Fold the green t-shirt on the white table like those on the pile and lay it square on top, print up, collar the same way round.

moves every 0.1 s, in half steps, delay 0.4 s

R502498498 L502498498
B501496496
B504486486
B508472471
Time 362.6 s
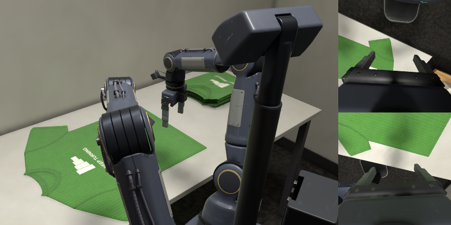C530 R510677549500600500548500588110e561594493 L472668471500600500452500412110e484594395

L503500503 B511458458
B513448448
B514440440
B515437437
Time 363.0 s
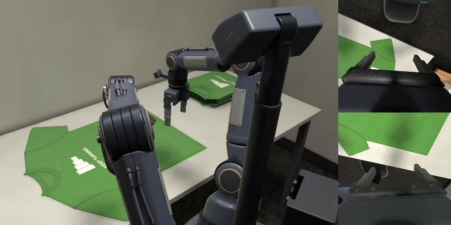C530 R519676557500600500552500585110e565594498 L477668482500600500447500415110e485594403

B514439439
B513445445
B512452452
B509465464
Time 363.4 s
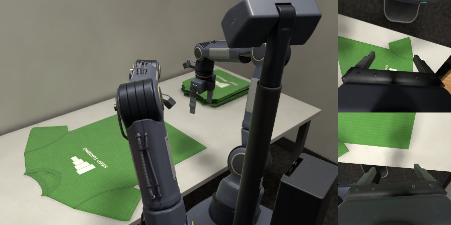C530 R548677581500600500564500577110e586594517 L494668513500600500435500424110e491594435

B506479478
hold
hold
R497498497
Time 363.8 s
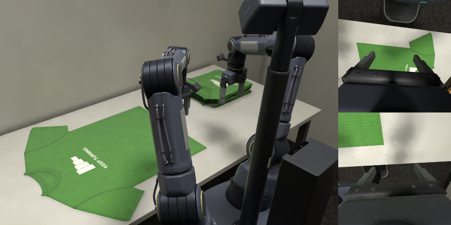C530 R577677599500600499574501567110e605594529 L514668538500600500425499433110e500594461

hold
hold
hold
hold
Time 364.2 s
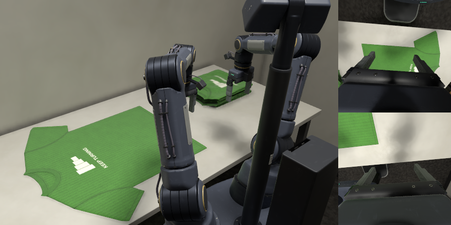C530 R579676599500600500575500566110e607594530 L516668540500600500425500434110e501594464

R502496508504500501500 L486500491502500502500
R505496523506500501500 L473500488505500503500
R509496539511500502500 L455500481509500504500
R510494553513500501500 L441502474511500504500
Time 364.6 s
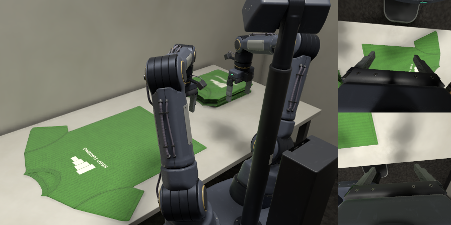C530 R579677600500600500575500566110e607594531 L516668540500600500425500434110e502594464

R511492567517500502500 L425502465513500505500
R514492581521500504500 L412502462516498507500
R516492584524498505500 L406502461516498509500
R517490586524498505500 L406502461516500509500
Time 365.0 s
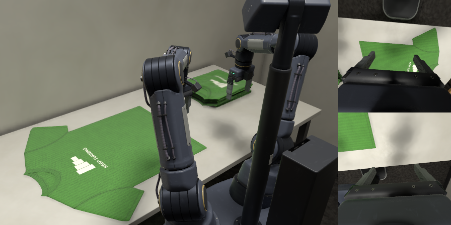C530 R581676609499600507575496566110e605595533 L506668536497600506424502434110e499593458

R517490588523500503500 L405502459517500511500
R515490589523500503500 L403502460517498511500
R517490586523500503500 L405502459516498509500
R517488588524500505500 L403502460516500509500
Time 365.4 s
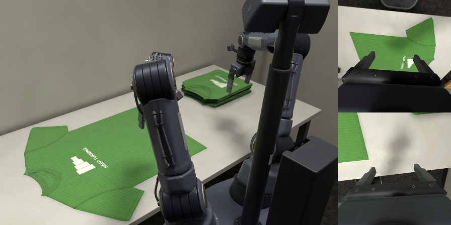C530 R583675627495597522575489565110e602597539 L487669528491598518425505435110e494592444

R517488588524500505500 L405502459516500509500
R515488589524500505500 L403502460516498509500
R515490587523500503500 L405502459518498508500
R516490582521500504500 L409502461516500509500
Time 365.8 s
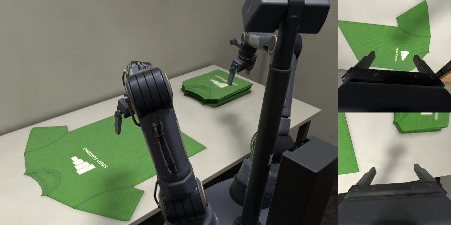C530 R586673643493593535575482563110e599601547 L470670521486595527425507435110e493592431

R514490573519500504500 L421500466514500509500
R512490565517500504500 L428500471512498508500
R508492547515498503500 L446500477510498506500
R507494531511500502500 L464498483507500505500
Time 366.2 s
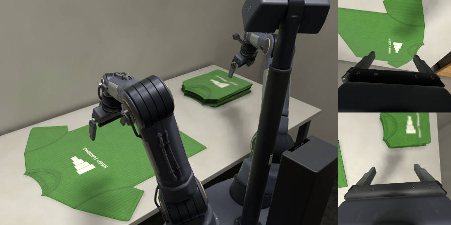C530 R589672662490587548576475560110e598607556 L451671514480590538424511436110e493593423

R505494515506500501500 L481498490
hold
hold
hold
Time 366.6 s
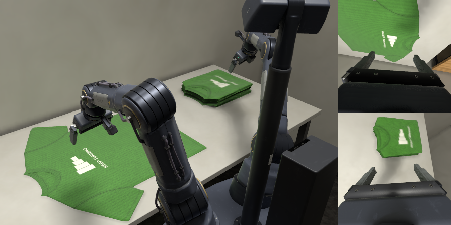C530 R591670673488582557576471558110e599612562 L439671509476586544424512436110e493593421

hold
hold
R499496496 L503498495
hold
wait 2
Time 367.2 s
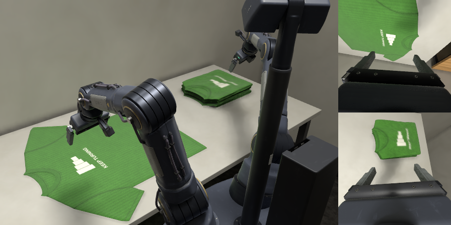C530 R591670673488581557576471558110e599612562 L438671509476586545424512436110e493593421

R492498490500496498500 L498504498500504500500
R483500479497490495496 L495512497498510500496
R472502467496484491500 L491520496494516501500
R465506461494478489492 L489526494492522502492
R452510451491474488500 L487532495489528505500
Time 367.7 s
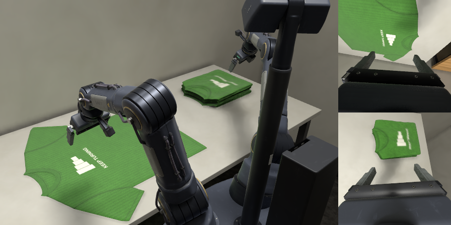C530 R591670673488581557576471558110e599612561 L439671508476586545424512436110e493593421

R447516444491470486497 L484538493489532505496
R441518437490466484500 L485542495487536505500
R443522437488464482496 L482542494486536503497
R445526438488466482500 L482540494487536505500
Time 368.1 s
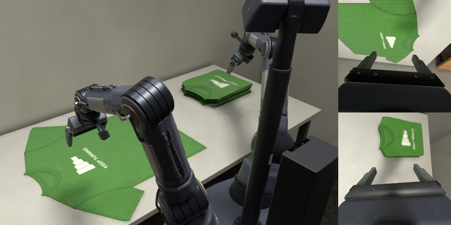C530 R585671667486584553566468568102e598609558 L437675508481588544416509446102e491593425

R446530440488466484496 L482540494487536505496
R446532440488466484500 L484540493487536505500
R446532442490466484496 L484540493487536505496
R446536442490466484500 L482540494487536505500
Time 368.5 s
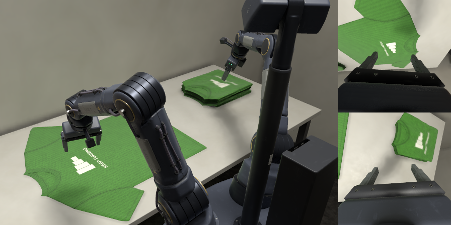C530 R572676653485590542541467585095e597605554 L433685507490592538404501471095e485594433

R449536444488466484497 L482540494488534503496
R450540441488466484500 L482542494486536503500
R451540443488466484496 L482540494487536505496
R451542445490466484500 L484540493487534505500
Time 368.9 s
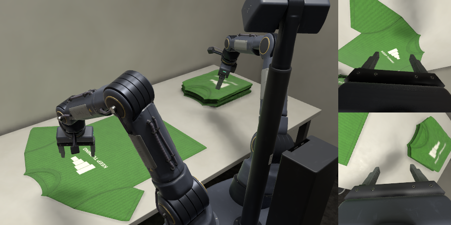C530 R563683643487593533519469593087e594604552 L430692506495594532400497493087e479597439

R451542443490466484496 L482540492487534505496
R451544443488466484500 L482540494487536505500
R451546445489464486496 L480540494487536505497
R452550447488464490500 L480540494489536505500
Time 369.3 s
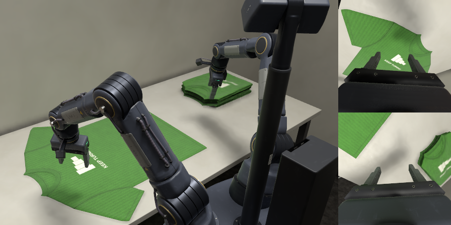C530 R552691631491597523492476597080e590604553 L426701505500597524402495519079e472601446

R451554445489464494496 L480540492487536505496e477526534
R455560446487464495500 L482538492487534505500e479526535
R454566449487464495500 L482538494487536505497
R460562456489468496500 L482534494489530505500
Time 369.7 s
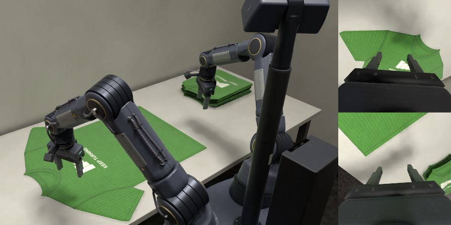C530 R542701620497599515466485593072e584607555 L422709504502599514410495544072e466607451

R467554460491474498496 L485528495491526504500
R477538470493480497500 L491520496493520504500
R483526479494486499500 L495514497496514501500
R492512490 L497508497498506500500
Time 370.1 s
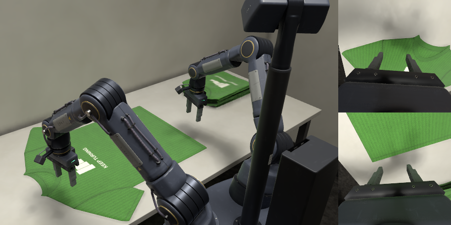C530 R533713610499600505444495583068e578612560 L418717503501600505424498565065e462612457

R499506496500498500500
hold
hold
L502498500
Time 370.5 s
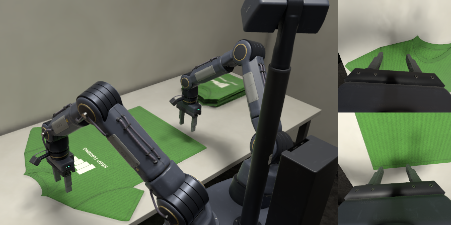C530 R528721604500600500433500574064e575615562 L416722503501600500433500574065e460614459

hold
R502498500
R502498502 L502498500
hold
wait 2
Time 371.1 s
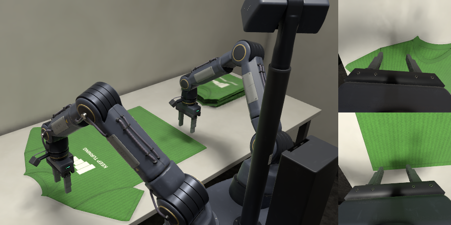C530 R528721604500600500433500574064e575615562 L415722503500600500433500574065e460614460

R502504502 L500502502
R505508503 L501506504
R505514505 L500512508
R506518507 L500518510
R504524509 L499524513
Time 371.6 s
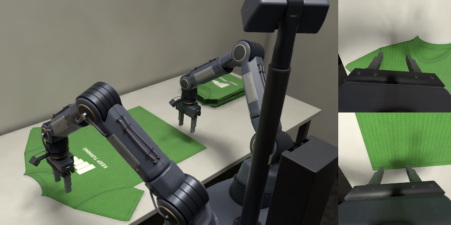C530 R528722605500600500433500574064e575615563 L415722503500600500433500574065e460614460

R505530511 L498528511
R504532507e485520514 L500532508
R505532503e484520512 L501532504
R502532502500500500500e486520511 L500532502
